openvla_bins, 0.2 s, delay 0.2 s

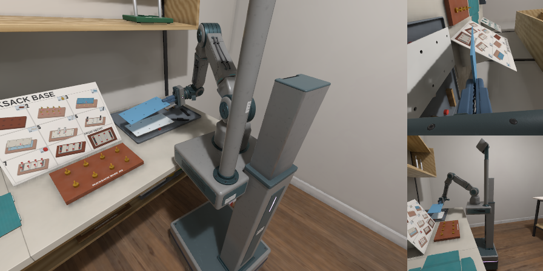R -221 -192 1049, -81 41 -42, -4 -75 -66, 2. Base. Camera 593, 8 -82 -56

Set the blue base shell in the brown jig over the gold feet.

125 144 99 127 127 128 1 128 128 128
